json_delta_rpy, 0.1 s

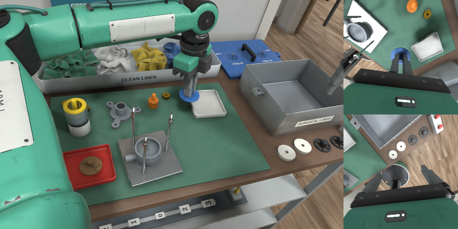R 571 -221 259, 0 0 -100, 0 -100 0, 110. L 602 158 156, -4 -9 -99, 90 -44 1, 11. Base. Camera 77 190 591, 70 1 -72, 13 -98 12

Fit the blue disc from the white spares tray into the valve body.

{"left": {"position": {"x": -18.4, "y": 11.1, "z": 10.4}, "rotation": {"roll": 0.2, "pitch": 0.0, "yaw": -0.4}, "grip": 0.00}}
